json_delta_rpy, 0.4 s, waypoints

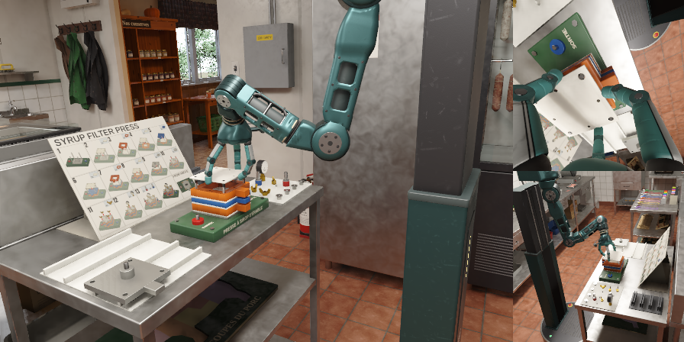R 397 62 130, 2 0 -100, -54 84 -1, 93, tips 0 -68 152, 12 7 150, -71 41 151. Base. Camera -231 902 435, 53 -80 -27, -84 -54 -4

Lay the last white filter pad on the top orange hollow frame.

{"arm": {"position": {"x": -0.2, "y": 0.1, "z": -19.2}, "grip": 0.53, "thumb": {"thumb_x": -1.0, "thumb_y": 23.0, "thumb_z": 0.1}, "index": {"index_x": -10.5, "index_y": 3.5, "index_z": -2.9}, "middle": {"middle_x": 22.0, "middle_y": -23.0, "middle_z": 5.0}}}
